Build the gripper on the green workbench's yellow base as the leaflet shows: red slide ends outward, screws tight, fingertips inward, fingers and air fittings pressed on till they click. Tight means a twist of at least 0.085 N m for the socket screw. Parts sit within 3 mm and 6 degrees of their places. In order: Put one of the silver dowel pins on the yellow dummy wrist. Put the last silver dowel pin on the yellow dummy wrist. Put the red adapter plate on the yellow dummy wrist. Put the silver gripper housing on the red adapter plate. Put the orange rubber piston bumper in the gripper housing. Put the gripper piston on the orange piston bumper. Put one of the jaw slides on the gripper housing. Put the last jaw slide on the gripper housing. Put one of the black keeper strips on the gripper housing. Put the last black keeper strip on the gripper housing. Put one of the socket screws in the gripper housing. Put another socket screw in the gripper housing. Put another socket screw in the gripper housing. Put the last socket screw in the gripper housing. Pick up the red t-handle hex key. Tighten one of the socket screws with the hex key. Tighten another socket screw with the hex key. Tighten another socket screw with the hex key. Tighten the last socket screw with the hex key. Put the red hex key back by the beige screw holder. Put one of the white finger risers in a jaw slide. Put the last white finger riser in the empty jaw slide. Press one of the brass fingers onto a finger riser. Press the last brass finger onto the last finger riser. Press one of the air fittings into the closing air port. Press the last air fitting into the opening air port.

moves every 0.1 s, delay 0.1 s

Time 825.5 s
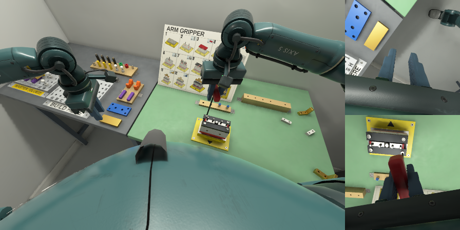C556 R536589328500600499400500500017e605546302 L438598314500600500513500401024e379536269 E494555

R500503500501497500500
R500507500501495500500
R500509500500496500500
R500508500500502500500
R499505500500522500500
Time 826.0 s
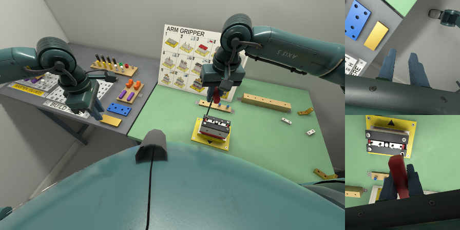C556 R536591328500600500400500495017e605547302 L438598314500600500513500401024e379536269 E494555

R499504500500544500500
R499504500500555501500
R500504500500557501500
R500504500500558501500e502501498
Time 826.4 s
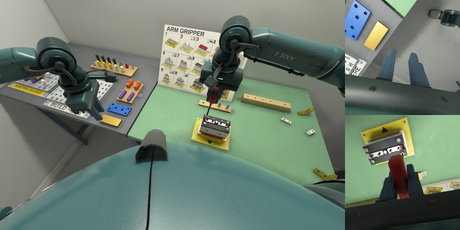C556 R536592328500600500410500544017e605548302 L438598314500600500513500401024e379536269 E494555

R500504500500558501500
R499504500500557501500
R499504500500558501500
R499504500499558501500
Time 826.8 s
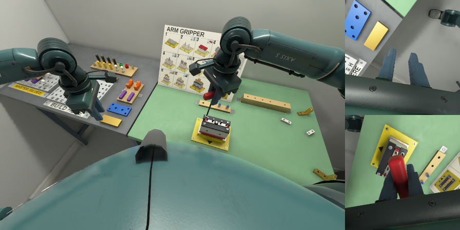C556 R536592328499600501472499596017e605549302 L438598314500600500513500401024e379536269 E494555

R499504500500558501500
R499504500500558501500
R499504500500557501500
R500504501500557501500
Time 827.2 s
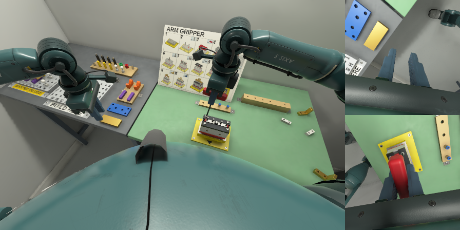C556 R536592328500600501552499585017e605550302 L438598314500600500513500401024e379536269 E494555

R500504501500558501500e501502499
R500504501500558501500e501501499
R499504500500558501500
R499504500500558501500
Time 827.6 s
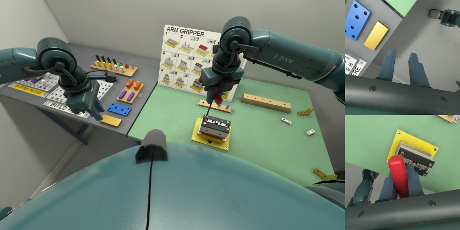C556 R536592328500600501598500520017e605551302 L438598314500600500513500401024e379536269 E494555

R499504500500558501500
R499504500500557501500
R499504500500557500500
R499504500500558501500
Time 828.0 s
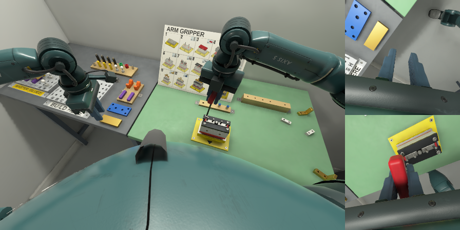C556 R536592328500600501581500442017e604553301 L438598314500600500513500401024e379536269 E494555

R500504500500554501500
R500504501500535501500
hold
R499504501500503500500
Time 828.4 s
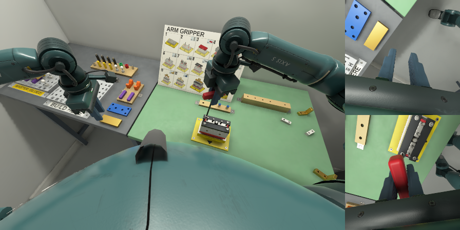C556 R536592328501600501525501403017e604554301 L438598314500600500513500401024e379536269 E494555

hold
hold
R500499500500499501500
R500494500500495501500
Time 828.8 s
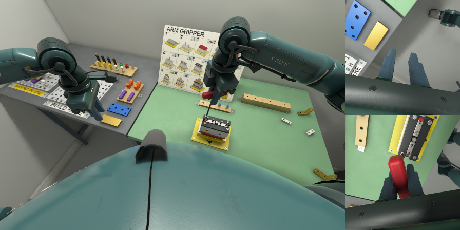C556 R536592328501600501523500403017e603555302 L438598314500600500513500401024e379536269 E494555

R499492500500475501500e502486502
R499494500500455500500e504481502
R500497500501443500500
R500499500500440500500
